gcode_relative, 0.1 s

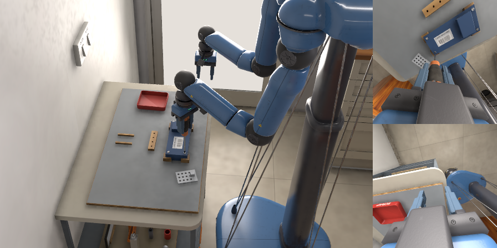R 310 -453 102, 0 0 -100, -100 9 0, 50. L 396 -4 189, 0 0 -100, -71 -70 0, 33. Base. Camera 376 1392 1468, 1 -74 -67, -100 -1 0

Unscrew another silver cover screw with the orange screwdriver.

T2 G91 G1 X0.0 Y0.0 Z0.0 A0.0 B0.1 C12.7 S0.0
